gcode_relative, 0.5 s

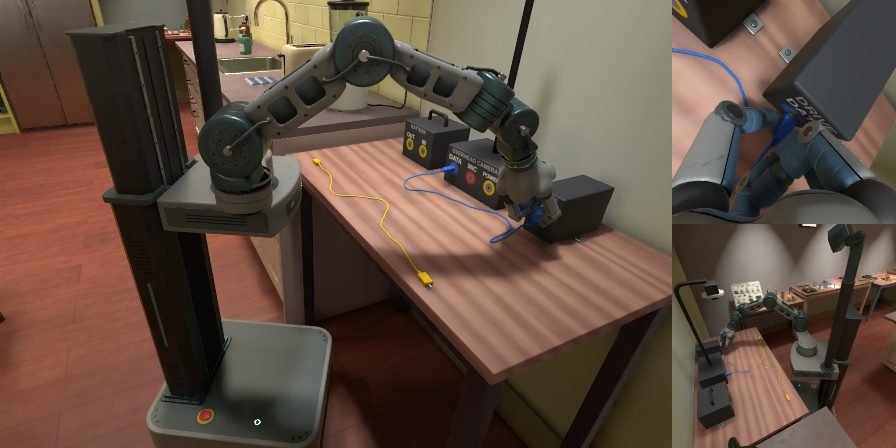R 710 -34 62, 45 27 -85, 52 -85 0, 25, tips 0 -22 157, -23 0 94, 0 22 158, 16 0 122. Base. Camera 360 -829 482, -9 86 -51, 99 11 1

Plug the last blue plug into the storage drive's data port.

G91 G1 X-15.0 Y-9.7 Z-7.5 A-0.6 B1.2 C-0.4 S25.6
M100 (base) -0.2 0.0 0.0
